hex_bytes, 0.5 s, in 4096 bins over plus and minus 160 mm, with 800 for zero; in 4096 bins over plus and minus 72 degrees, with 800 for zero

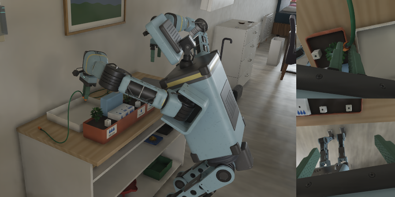R 74 519 1824, 0 100 0, 35 0 94, 110. L -298 663 1517, -15 98 -9, -56 -1 83, 12. Base. Camera 905, 2 40 92, 100 -5 0

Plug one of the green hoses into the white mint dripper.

800800800800800800000606625789729991A77FFF800800800
